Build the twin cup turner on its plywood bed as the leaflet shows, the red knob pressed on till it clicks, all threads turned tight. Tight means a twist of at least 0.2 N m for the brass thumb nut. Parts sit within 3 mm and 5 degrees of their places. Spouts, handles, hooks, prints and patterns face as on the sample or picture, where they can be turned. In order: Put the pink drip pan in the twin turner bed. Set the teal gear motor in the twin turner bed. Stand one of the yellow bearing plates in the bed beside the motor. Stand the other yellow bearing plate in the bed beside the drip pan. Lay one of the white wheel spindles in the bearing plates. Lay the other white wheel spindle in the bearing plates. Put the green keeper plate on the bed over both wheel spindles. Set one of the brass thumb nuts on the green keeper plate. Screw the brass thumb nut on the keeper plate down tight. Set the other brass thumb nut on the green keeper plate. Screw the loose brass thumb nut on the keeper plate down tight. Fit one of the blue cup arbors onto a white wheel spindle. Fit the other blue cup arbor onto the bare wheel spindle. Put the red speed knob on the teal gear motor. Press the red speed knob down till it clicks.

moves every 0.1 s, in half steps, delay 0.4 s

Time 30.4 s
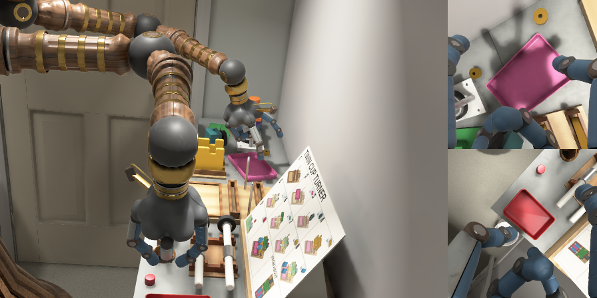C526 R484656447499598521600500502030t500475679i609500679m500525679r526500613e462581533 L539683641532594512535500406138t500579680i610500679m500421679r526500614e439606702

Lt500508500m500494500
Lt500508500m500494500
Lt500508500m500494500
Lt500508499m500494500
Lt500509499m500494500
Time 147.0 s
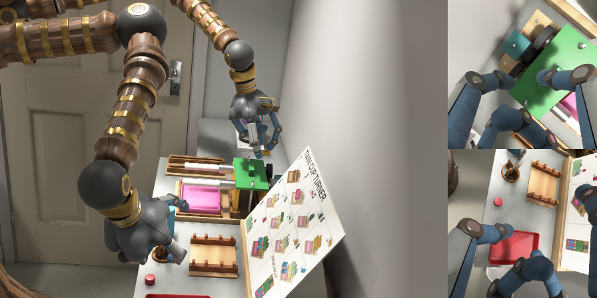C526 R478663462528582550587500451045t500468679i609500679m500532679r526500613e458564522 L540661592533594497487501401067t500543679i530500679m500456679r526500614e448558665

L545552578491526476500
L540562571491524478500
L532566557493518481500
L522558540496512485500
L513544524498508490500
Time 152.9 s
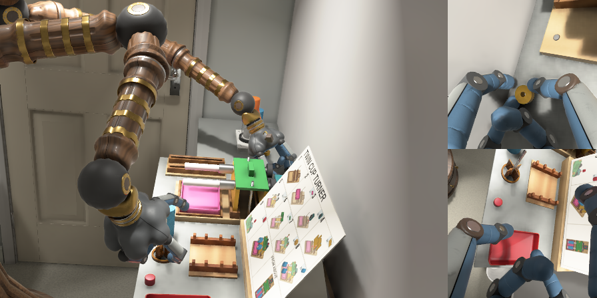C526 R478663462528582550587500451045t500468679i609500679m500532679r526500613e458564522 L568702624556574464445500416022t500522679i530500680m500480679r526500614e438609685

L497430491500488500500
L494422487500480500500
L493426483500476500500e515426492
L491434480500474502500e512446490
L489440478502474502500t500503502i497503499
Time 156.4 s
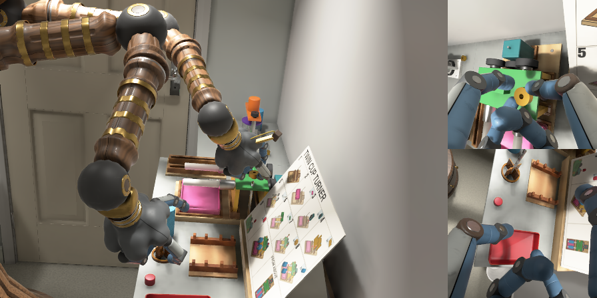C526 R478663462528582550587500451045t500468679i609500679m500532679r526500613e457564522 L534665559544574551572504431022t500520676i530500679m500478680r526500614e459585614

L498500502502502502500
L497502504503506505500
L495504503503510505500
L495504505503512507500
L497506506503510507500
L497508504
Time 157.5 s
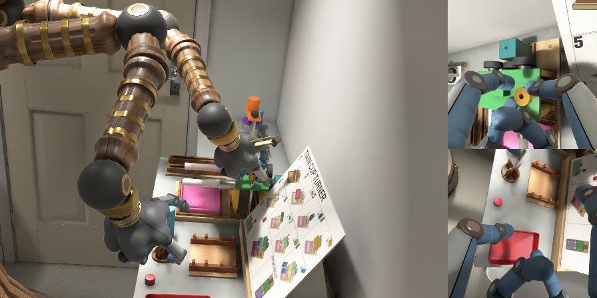C526 R478663462528582550587500451045t500468679i609500679m500532679r526500613e457564522 L534668560544575549565511425022t500520676i530500679m500478680r526500614e459586616

L495508503
hold
L498500502
hold
hold
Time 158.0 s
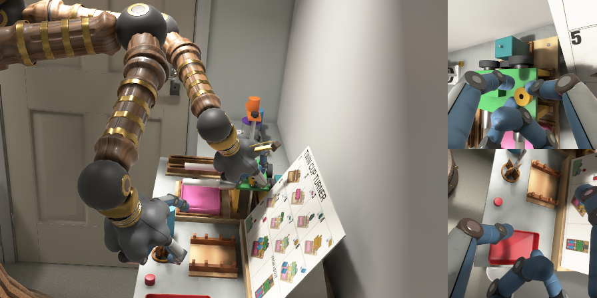C526 R478663462528582550587500451045t500468679i609500679m500532679r526500613e457564522 L534671560544575550565511425022t500520676i530500679m500478680r526500614e459587615

Lt500507500m500492500
Lt500511500m500493500
Lt500512500m500493500
Lt500507501m500492500
Lt500500502m500496500
Lm500498499
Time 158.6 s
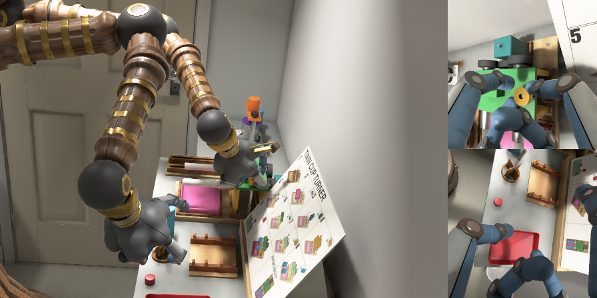C526 R478663462528582550587500451045t500468679i609500679m500532679r526500613e457564522 L534672560544575550565511425027t500522676i530500679m500476680r526500614e459588615

Lt500498502
hold
Lm500499500
hold
hold
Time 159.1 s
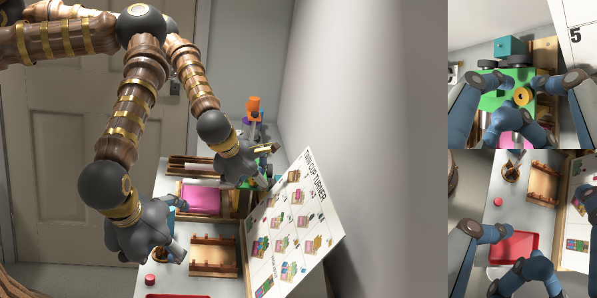C526 R478663462528582550587500451045t500468679i609500679m500532679r526500613e457564522 L534672560544575550565511425041t500530678i530500679m500469679r526500614e459588615

L490478497
L485458492
L483446489
L481444489
L483446489
L485456492
L490476497
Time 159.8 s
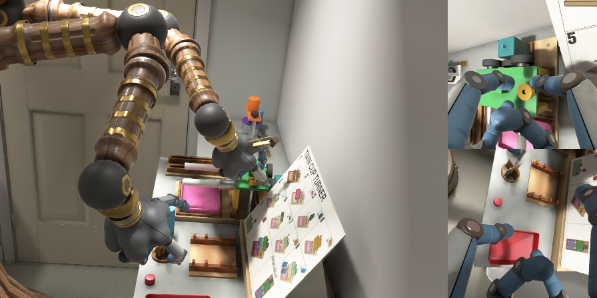C526 R478663462528582550587500451045t500468679i609500679m500532679r526500613e457564522 L532666558545575549565511425042t500530679i530500679m500468679r526500614e459585615

L496490501
hold
hold
hold
hold
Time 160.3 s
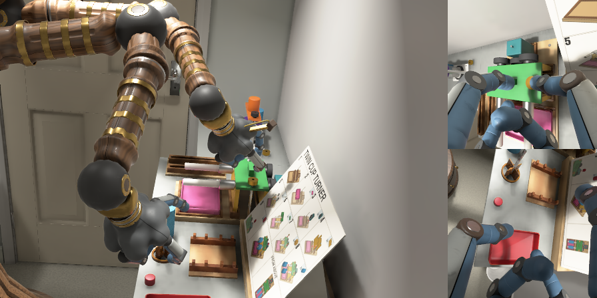C526 R478663462528582550587500451045t500468679i609500679m500532679r526500613e457564522 L529655555545575549565511425042t500530679i530500679m500468679r526500614e459578615

L498500502496496501500t500502500i502500501m500501500r459500557
L499500504489492504500r446500564
L501500506482488509500i502500500r449500550
L503502509478486511500r468500519
L505504509476484513500
L505504509476484513500
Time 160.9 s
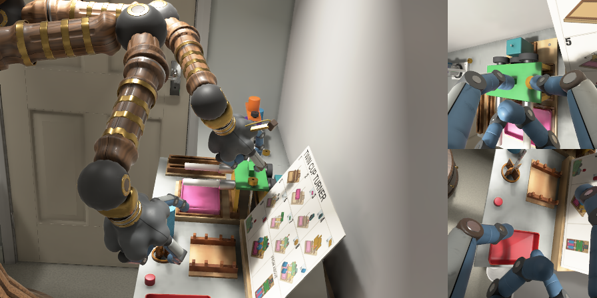C526 R478663462528582550587500451045t500468679i609500679m500532679r526500613e457564522 L529656555542577548567509427043t500531679i531500679m500468679r500500660e459579616

L505506509474482512500
L504508511474482514500
L508510513474482514500
L508512513474482512500
L508512513474482512500
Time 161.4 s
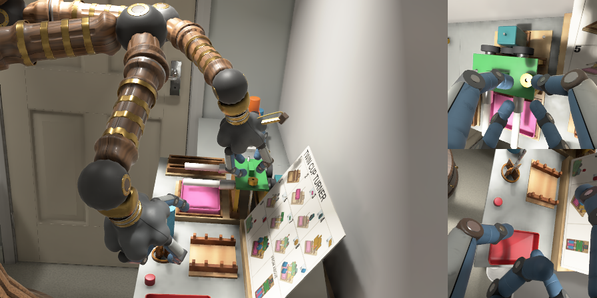C526 R478663462528582550587500451045t500468679i609500679m500532679r526500613e457564522 L530657557527589536576503435043t500532679i532500679m500469679r469500679e459581621

L508512513476484513500
L508514513476484513500
L506512513478486511500
L504510511483488507500
L503506509487492506500
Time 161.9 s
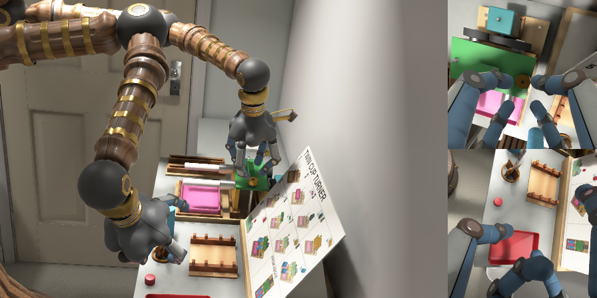C526 R478663462528582550587500451045t500468679i609500679m500532679r526500613e457564522 L532661559510598516586500449043t500532679i532500679m500469679r469500679e459587628

L499502506493496503500
hold
hold
hold
L498514500
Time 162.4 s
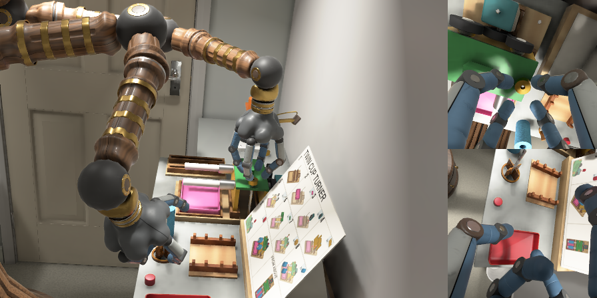C526 R478663462528582550587500451045t500468679i609500679m500532679r526500613e457564522 L534664561500600500591500459043t500532679i532500679m500469679r469500679e459593634

L498528500
L498532502
L498528498
L507516479498500500500
L517504468
L526498504
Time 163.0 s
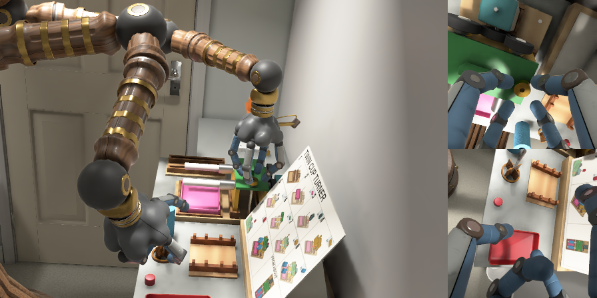C526 R478663462528582550587500451045t500468679i609500679m500532679r526500613e457564522 L534669560500600500591500459043t500532679i532500679m500469679r469500679e458596633

L527498549
L504498553
L471500528m504510497
L439500487m501504498e497514530
L431498461m500501499r502495499e499518506
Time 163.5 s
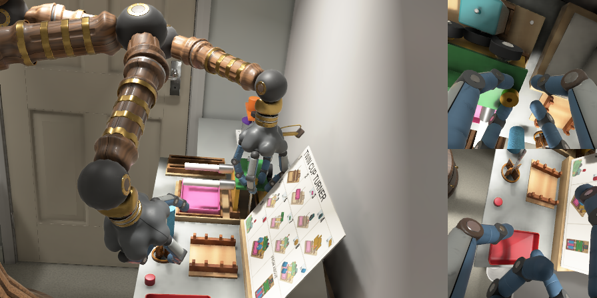C526 R478663462528582550587500451045t500468679i609500679m500532679r526500613e457564522 L537672557500600500591500459050t500532679i532500679m498462681r469500679e459596627

L484496457m500499500r501498499
L545498470
L561500509i496503499
L545500547i493505498
L510498554i498501500
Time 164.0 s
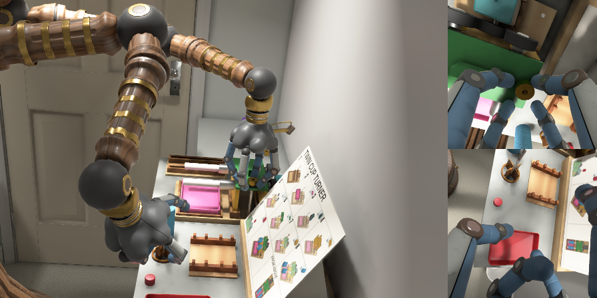C526 R478663462528582550587500451045t500468679i609500679m500532679r526500613e457564522 L529672558501600500591499459043t500533679i534500679m500469678r468500679e458598634

L475500533m505509498
L442500493m503505499
L431498463m501501500
L480496457
L540498466i498495499
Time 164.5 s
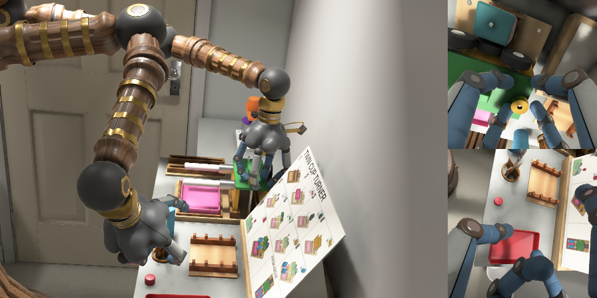C526 R478664462528582550587500451045t500468679i609500679m500532679r526500613e457564522 L539672562500600500591500460048t500532679i531500679m498464680r468500678e458597630

L560498505500500502500i496501498m499500500
L548500546i493504497
L514498555i497502499
L478498537i500501500m505508498
L446500496m504506498
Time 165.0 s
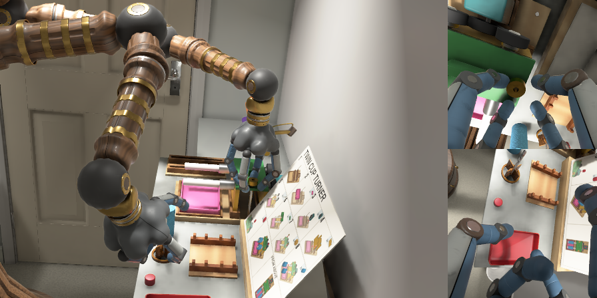C526 R478663462528582550587500451045t500468679i609500679m500532679r526500613e457564522 L534672556500600500592500460044t500532679i537495681m501469679r468500679e458597629

L430498465m501502500
L474496456
L534498463i495495499m499499500
L559498501i496500499
L548500542i493504498
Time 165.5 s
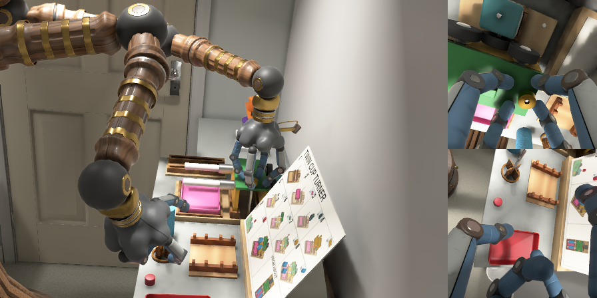C526 R478663462528582550587500451045t500468679i609500679m500532679r526500613e457564522 L534672562500600500592500460044t500532679i531500678m500468679r467501679e458597635

L518498555
L482498542i499501500m505508498
L449500502m505508498
L428500467i501500500m502502499
L466498454m501500500
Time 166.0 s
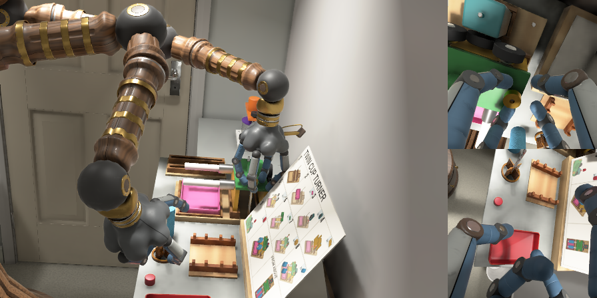C526 R478664461528582550587500451045t500468679i609500679m500532679r526500613e457564522 L539672561499600500591501460052t500532679i532500679m494461681r468500679e459596629

L528498460r501500500
L559498497i496499499
L553500540
L520498556i496502499
L485498542i499501500m505508498
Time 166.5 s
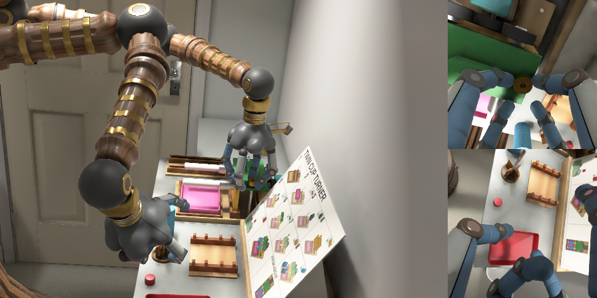C526 R478663462528582550587500451045t500468679i609500679m500532679r526500613e457564522 L530672558501600500591499459044t500533679i535500680m501469678r468500679e458597635

L451500505m504508498e496518540
L428500469m501502499
L461498454r502496500
L522498459r500499500
L558498493
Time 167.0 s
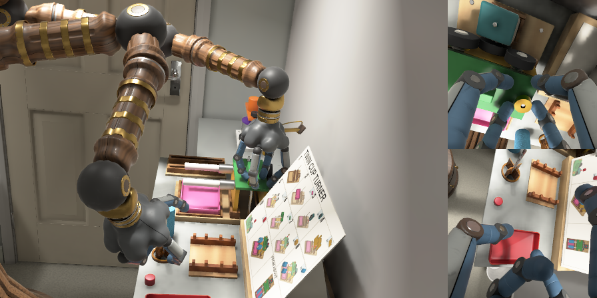C526 R478663462528582550587500451045t500468679i609500679m500532679r526500613e457564522 L537672563500600500591500460045t500532679i531500679m499468679r466504679e458597635

L551498534i493503498
L524498556
L489498547i499501500m505507499
L454500509m505508498
L430498471i501500500m501502500
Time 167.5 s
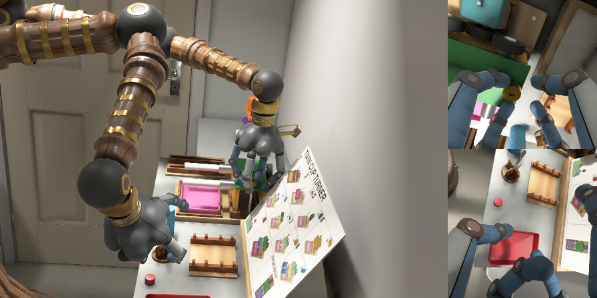C526 R478663462528582550587500451045t500468679i609500679m500532679r526500613e457564523 L536672556499600500591501459044t500532679i534499680m500468679r468499679e459597627

L456498455r502497500
L517498456r501500500
L555498486i496496499
L554498531i493503498
L528498555i495503498
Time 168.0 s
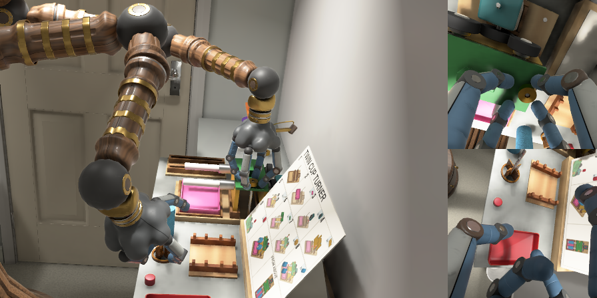C526 R478663463528582550587500451045t500468679i609500679m500532679r526500613e457564522 L530672560501600500591499459045t500534680i538506681m501469679r467500679e458598635

L492498549i499501499m505506498
L461500518m508508497
L435498476m505504499
L448498456m502501500
L509496457
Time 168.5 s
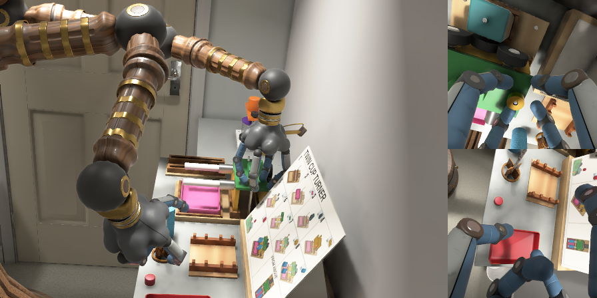C526 R478664461528582550587500451045t500468679i609500679m500532679r526500613e457564522 L539672560499600500591501459051t500532679i531499679m490462681r468500679e459597628

L551498482m499499500
L557498527i494504499
L534500556i493506499
L496500550i498502500m505505499
L464500525i500501500m511507499
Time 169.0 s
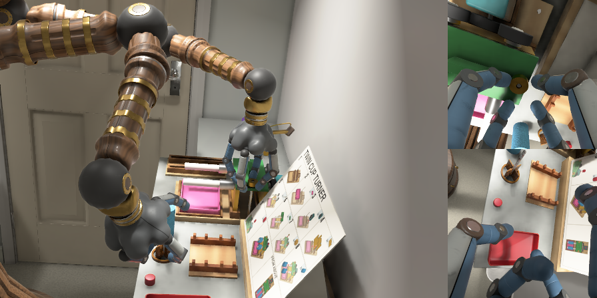C526 R478663462528582550587500451045t500468679i609500679m500532679r526500613e457564523 L533672556500600500591500460043t500532679i537492680m500469679r468500679e459597627

L438500485m511505499e496518530
L446498457m503501500
L505496456
L546498475i495495499
L556498521i495502499
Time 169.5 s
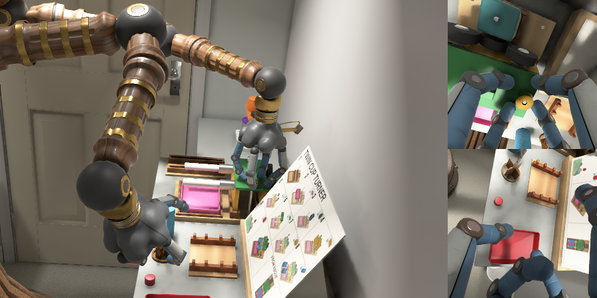C526 R478663462528582550587500451045t500468679i609500679m500532679r526500613e457564522 L536672563500600500592500460045t500532679i531500679m497468679r467503679e458597634

L537500552i494504498
L500498553i498501499
L475500533i500501500m510507498
L473500502i501501500m511505498
L479498481m503501499
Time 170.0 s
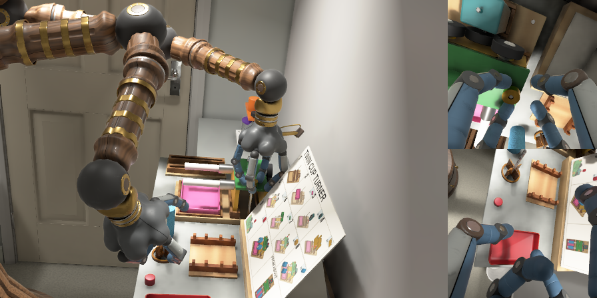C526 R478663462528582550587500451045t500468679i609500679m500532679r526500613e457564522 L537672557499600500591501459048t500532679i533499680m496464680r468500679e459597626

L485498481m501499500r502495499
Lr501499500
hold
hold
hold
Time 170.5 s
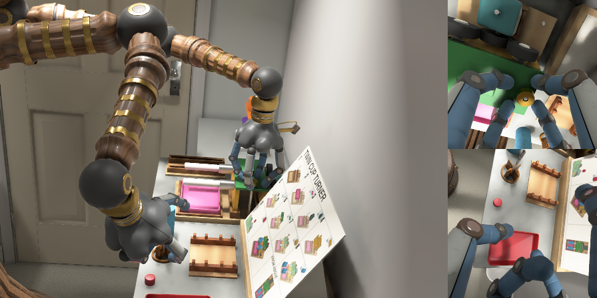C526 R478663463528582550587500451045t500468679i609500679m500532679r526500613e457564523 L534672562500600500592500460043t500532679i531500679m501469678r468501679e458598634

L497498504500486500500
L498498502500472500500
L498498502500466500500
L498498502500466500500
L495498503500466500500
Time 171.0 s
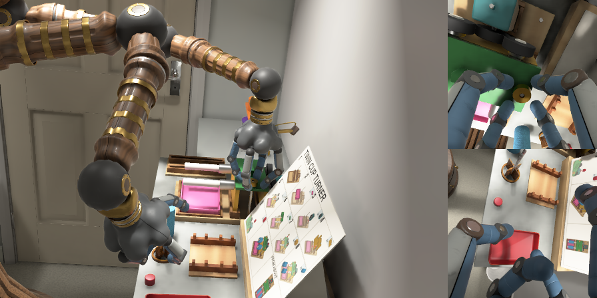C526 R478663462528582550587500451045t500468679i609500679m500532679r526500613e457564522 L534672560500600500591500459044t500532679i531500679m500468679r468500679e458598633

L495498503500466500500i501495501
L495500505500466500500i502494501
L495502505498468500500i504494502
L495502505498480500500i505495502
L497502506i506496502
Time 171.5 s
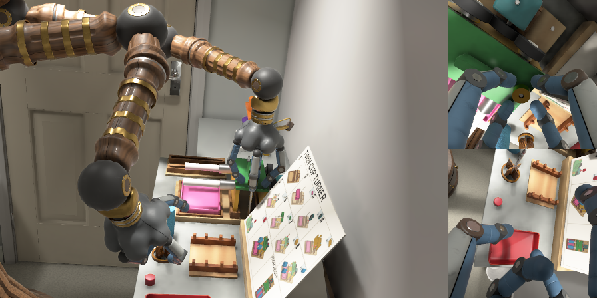C526 R478663462528582550587500451045t500468679i609500679m500532679r526500613e457564522 L534672560500600500599500488044t500532679i530505678m500468679r468500679e458598633

L497502506500498500500i507497502
hold
Li508498503
Lt500497500i503500502m500502500r504500500
Lt500491500i495501502m500508501r509500500
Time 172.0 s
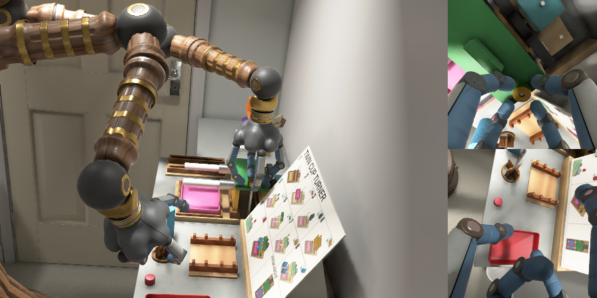C526 R478663462528582550587500451045t500468679i609500679m500532679r526500613e457564522 L534671560500600500600500510044t500532679i528499678m500468679r468500679e458598633

Lt500488500i490501501m500511500r513500499
Lt500489500i490501501m500512500r508500500
Li494501499m500507499r506500499
Lt500498499m500502499r503500499
Lt500488493i483501490m500516491r518501490
